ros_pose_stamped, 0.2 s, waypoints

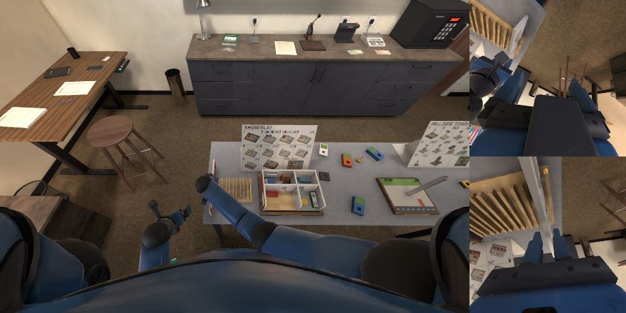R 505 125 106, 48 -1 -88, 0 100 0, 24. L 299 241 219, 50 6 -87, -40 90 -17, 94. Base. Head 0 56. Camera 101 0 951, 56 0 -83, 0 -100 0
right_pose: {position: {x: 0.5050, y: 0.1250, z: 0.1058}, orientation: {x: 0.002, y: 0.969, z: -0.002, w: 0.245}}
right_gripper: {position: 0.0239}
left_pose: {position: {x: 0.2989, y: 0.2413, z: 0.2185}, orientation: {x: -0.221, y: 0.940, z: -0.029, w: 0.258}}
left_gripper: {position: 0.0937}
base: {forward: 0.0000, left: 0.0000, turn_left: 0.000}
head: {pan: -0.001, tilt: 0.977}

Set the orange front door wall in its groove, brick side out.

right_pose: {position: {x: 0.5053, y: 0.1243, z: 0.0936}, orientation: {x: 0.001, y: 0.969, z: -0.002, w: 0.245}}
left_pose: {position: {x: 0.2990, y: 0.2412, z: 0.2185}, orientation: {x: -0.221, y: 0.940, z: -0.029, w: 0.258}}
base: {forward: 0.0000, left: 0.0001, turn_left: 0.000}
